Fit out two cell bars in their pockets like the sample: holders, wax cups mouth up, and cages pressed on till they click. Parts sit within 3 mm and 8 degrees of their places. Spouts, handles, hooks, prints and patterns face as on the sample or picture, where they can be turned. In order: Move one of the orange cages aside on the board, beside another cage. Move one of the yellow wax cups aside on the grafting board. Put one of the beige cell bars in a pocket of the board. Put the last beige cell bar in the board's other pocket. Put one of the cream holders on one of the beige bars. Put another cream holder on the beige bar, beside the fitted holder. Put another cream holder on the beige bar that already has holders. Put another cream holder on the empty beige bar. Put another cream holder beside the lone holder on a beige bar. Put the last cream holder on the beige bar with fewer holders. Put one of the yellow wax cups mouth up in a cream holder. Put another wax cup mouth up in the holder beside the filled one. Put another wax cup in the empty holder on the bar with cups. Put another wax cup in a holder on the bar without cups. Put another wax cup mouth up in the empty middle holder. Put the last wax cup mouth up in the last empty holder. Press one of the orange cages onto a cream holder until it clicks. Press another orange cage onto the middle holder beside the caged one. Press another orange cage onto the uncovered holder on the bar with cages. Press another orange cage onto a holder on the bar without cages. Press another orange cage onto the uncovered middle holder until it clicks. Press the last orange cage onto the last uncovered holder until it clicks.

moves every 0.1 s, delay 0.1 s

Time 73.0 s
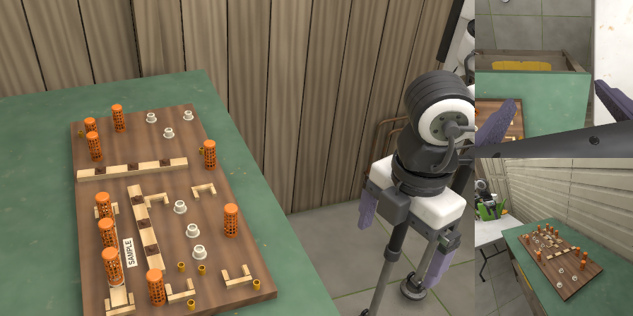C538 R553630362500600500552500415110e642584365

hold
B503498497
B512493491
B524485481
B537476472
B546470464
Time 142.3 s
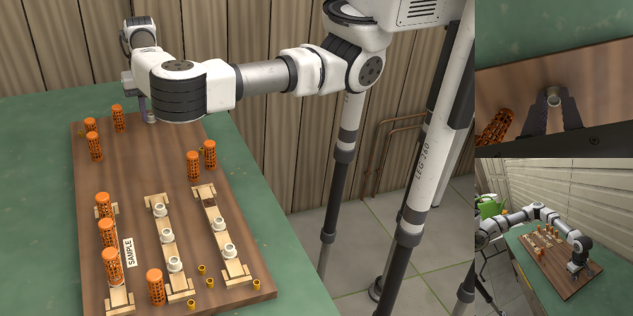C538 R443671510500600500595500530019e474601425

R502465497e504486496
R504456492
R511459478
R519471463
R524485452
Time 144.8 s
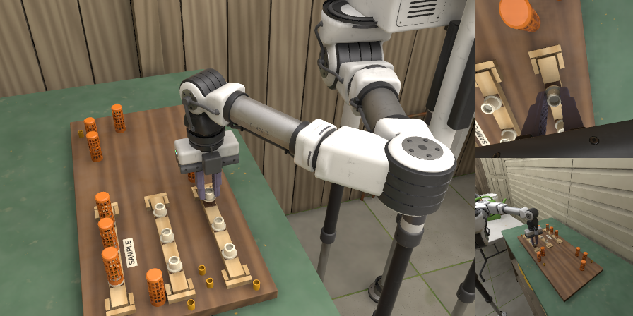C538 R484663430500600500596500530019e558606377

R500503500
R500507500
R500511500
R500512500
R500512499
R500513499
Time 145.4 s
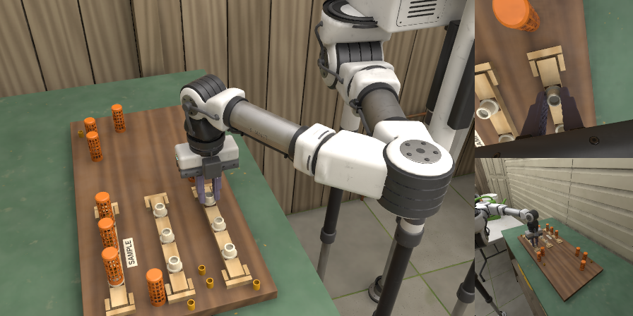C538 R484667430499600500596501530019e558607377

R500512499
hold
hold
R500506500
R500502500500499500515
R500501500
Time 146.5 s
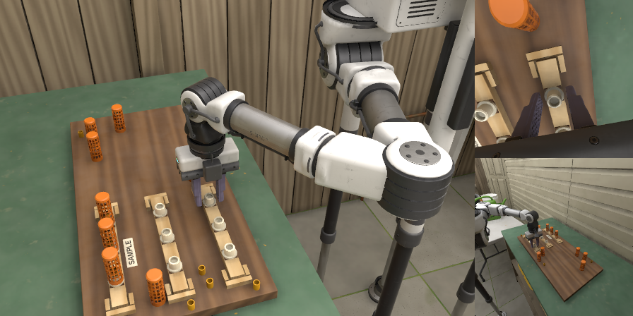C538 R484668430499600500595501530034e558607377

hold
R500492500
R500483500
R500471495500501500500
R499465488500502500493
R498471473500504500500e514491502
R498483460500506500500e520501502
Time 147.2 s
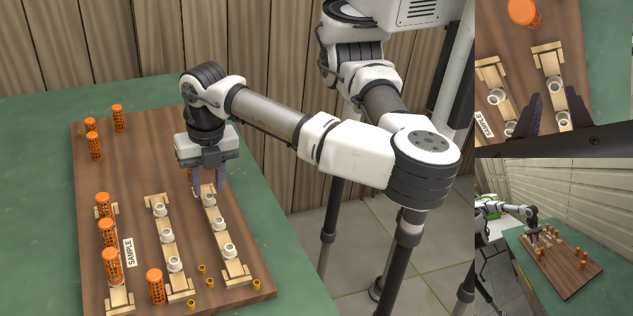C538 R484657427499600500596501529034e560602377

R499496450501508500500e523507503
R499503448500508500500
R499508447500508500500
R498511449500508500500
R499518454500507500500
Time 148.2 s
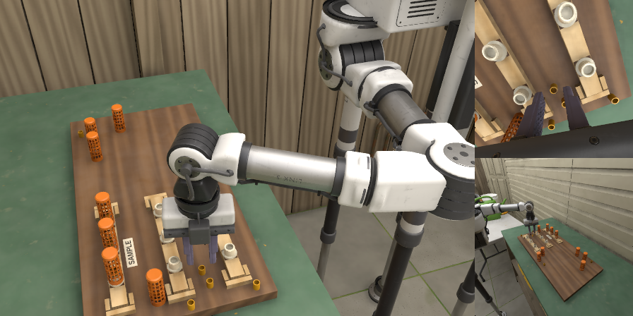C538 R483665388500600500600500509027e573610379

hold
hold
R499504501
R499509501
R499511501
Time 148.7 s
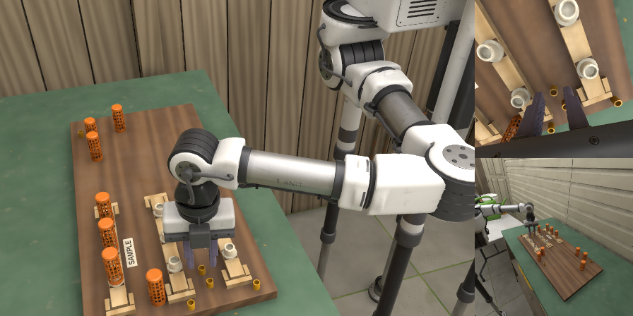C538 R483667388500600500600500509027e573610379

R500509500500500500483
R500506500
hold
R500502500
hold
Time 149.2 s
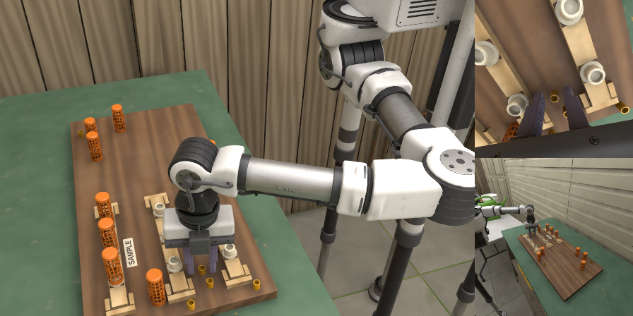C538 R482670388500600500600500509024e573612379

hold
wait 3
R500493500500500500497
R499485500
R496473500
R490467501
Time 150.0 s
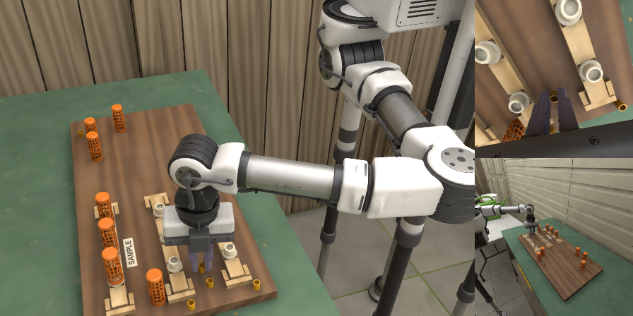C538 R482668388499600500600501509011e573611379

R479474501
R470488501
R474502501e473504496
R484508501500501500500
R494508500
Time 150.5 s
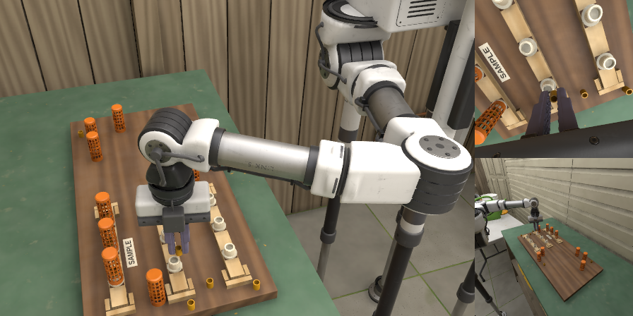C538 R472659389500600500600500509011e562606377

hold
hold
hold
hold
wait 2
R500504500
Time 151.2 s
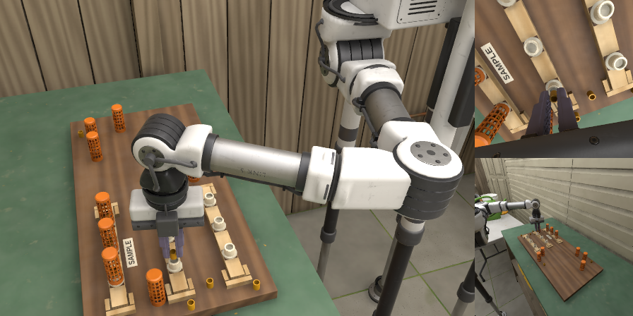C538 R471661389500600500600500508011e561608377

R500507500
R500510500
R500509500
R500506500
R500504500
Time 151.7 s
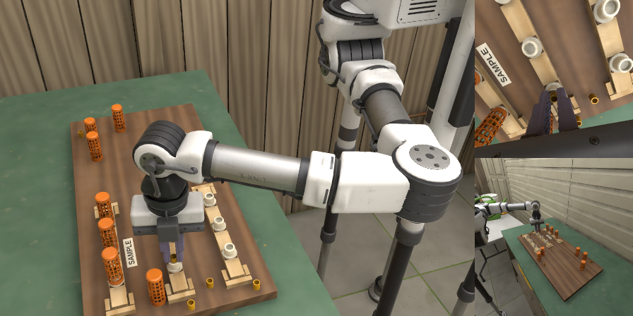C538 R471664389500600500600500508011e561609377

hold
hold
R500502500500500500516
R500500501
hold
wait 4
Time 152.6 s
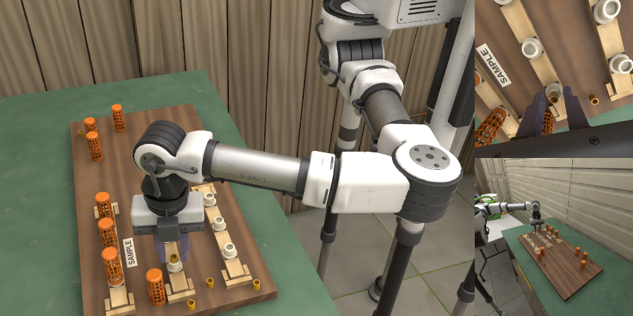C538 R471664389499600500600501508027e561609377

R500492499
R501482498500499500500
R503469492500498500500
R507462484500497500500
R512462473500496500500
R516472465500495500500
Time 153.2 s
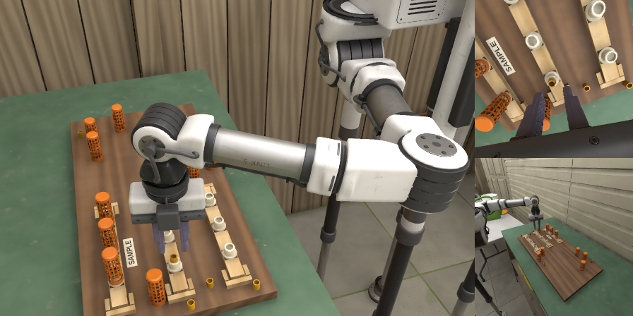C538 R473651384500600500599501511027e564601378

R517496463500494500500
R514521469500495500500
R509540481
R503545492500499499500
R501538499
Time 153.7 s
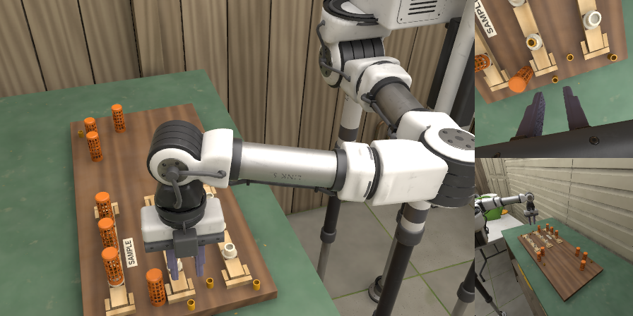C538 R479654371500600500598500518027e569604378

R500527500
R500513500
hold
hold
R500500500
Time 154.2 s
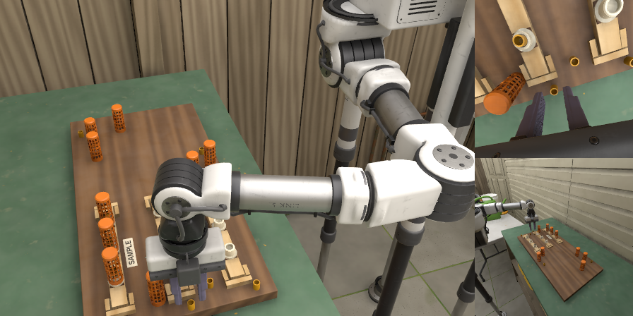C538 R479666370500600500598500519027e570610378

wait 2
R500504500
R500509500e502509501
R501511500
R501510500500500500483
R500507500
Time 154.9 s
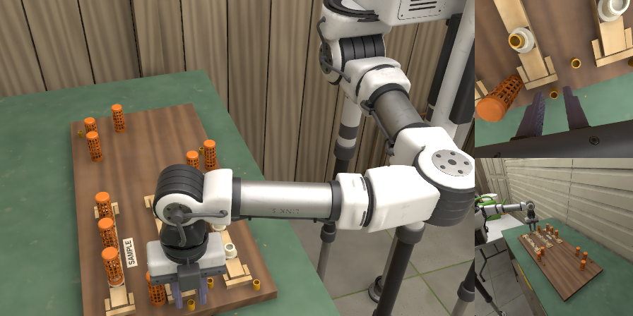C538 R479669370500600500598500519027e570612378

R500503500
hold
hold
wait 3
R499492500
R499483501
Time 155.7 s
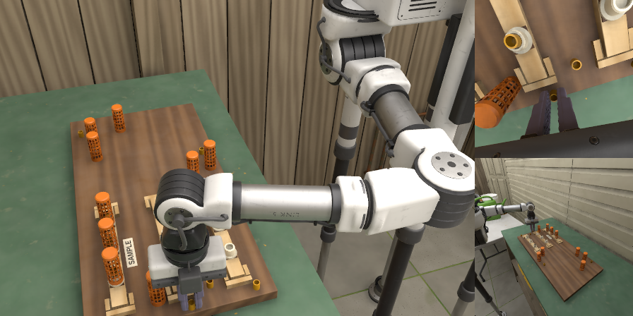C538 R479671370500600500598500519011e570613379

R497469507
R494463516
R488468530
R483481541
R481493549500500500500
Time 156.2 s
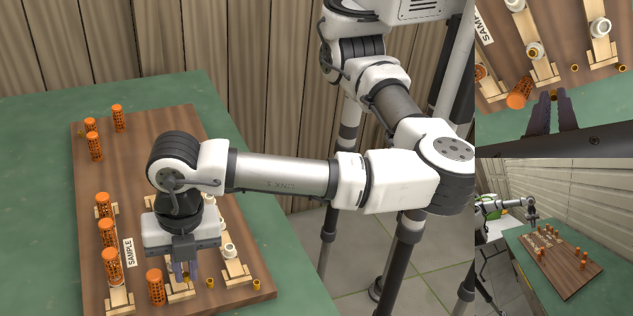C538 R477657376500600500598500519011e567606378

R480499550e475502498
R481505549
R482509545
R487511532
R493514518
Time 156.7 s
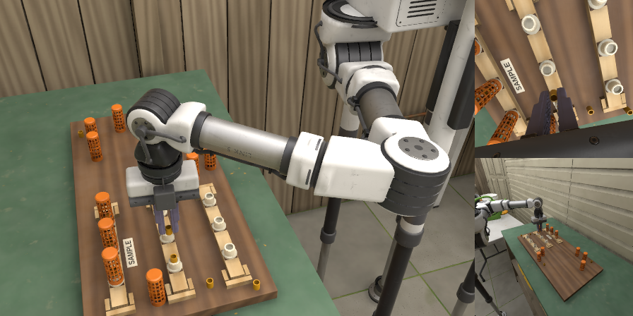C538 R467657400500600500598500519011e555605377

R498510506
hold
R500501500
hold
hold
R500503499
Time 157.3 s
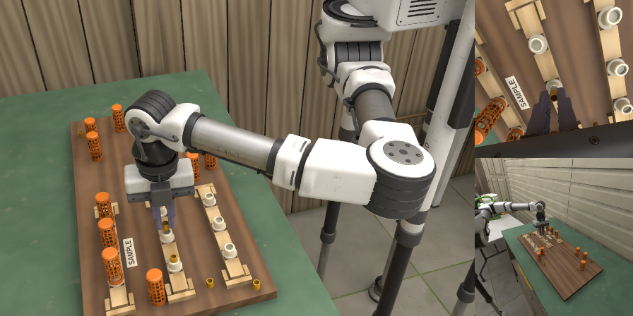C538 R466661405500600500598500519011e552607377

R500507499
R500510500
R500509500
R500506500
hold
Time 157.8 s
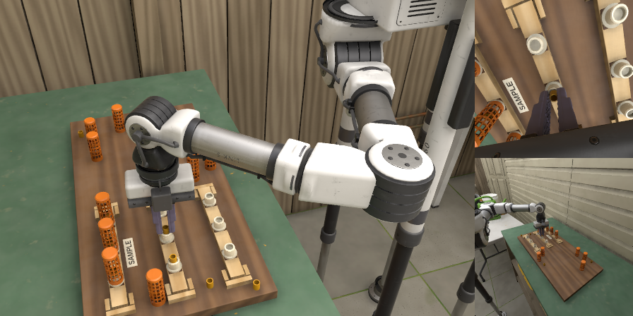C538 R465663405500600500598500519011e552609377

R500503500
hold
hold
R500501500500500500516
R500500501
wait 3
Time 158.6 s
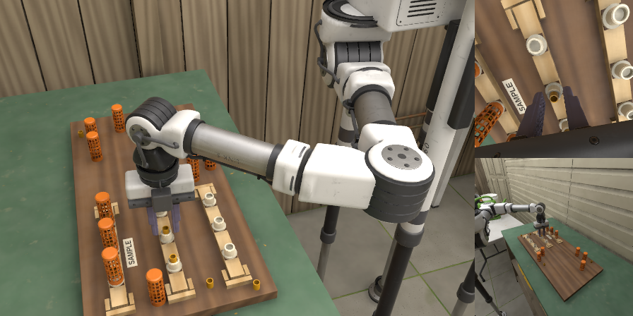C538 R465664405499600500598501519027e552609377

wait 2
R500491502
R501482507
R503476521
R506476536
R508482549
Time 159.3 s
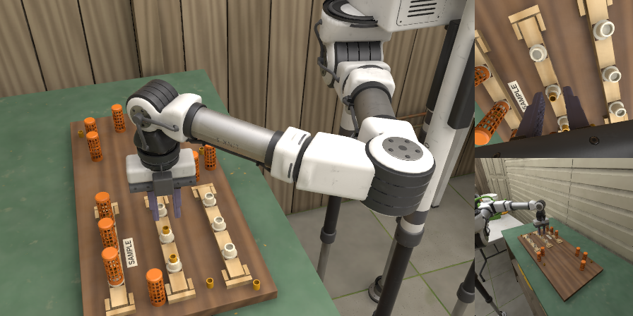C538 R466657411499600500598501519027e551606377

R509489555
R509493557
R510493557e471495504
R510493557
R510494557
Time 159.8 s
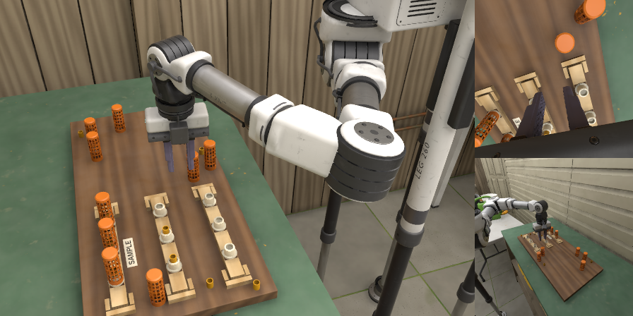C538 R471650441499600500598501519027e537600379

R510494557
R509495557
R509501556
R509510552
R507527537
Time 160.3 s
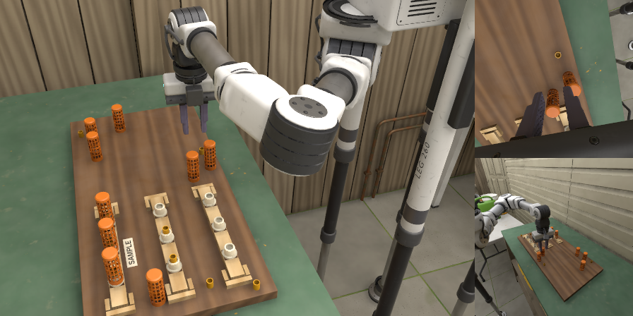C538 R476649467499600500598501519027e519595385

R504540521
R501539508
R500528502
R500514500
hold
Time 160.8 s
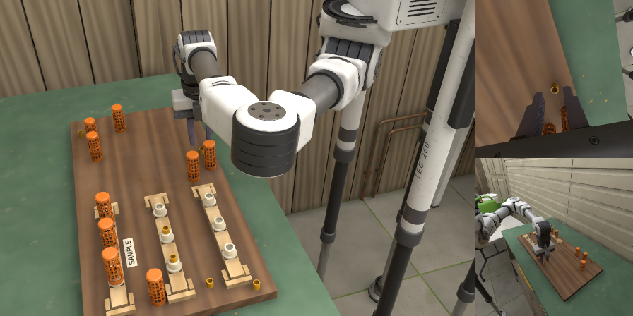C538 R477665475499600500598500519027e508601390

hold
R500500499
hold
R500503500e499505501
R500507500
R500510499
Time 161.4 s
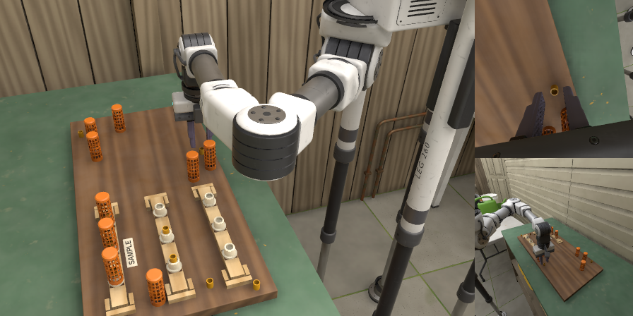C538 R478666475499600500598500519027e508601390

R500510499
R500508500500500500483
R500505500
R500503500
hold
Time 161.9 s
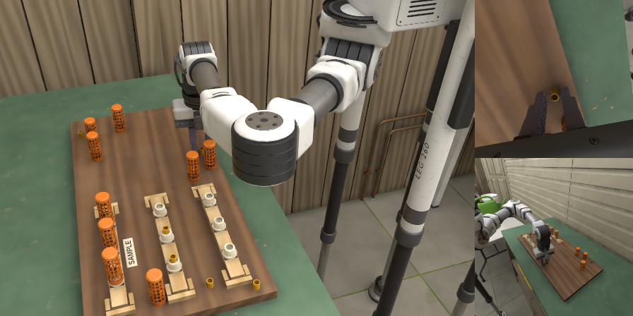C538 R478670475499600500598500519014e508604389

R500500500500500500497
hold
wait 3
R500491500
R500480500
R500464499
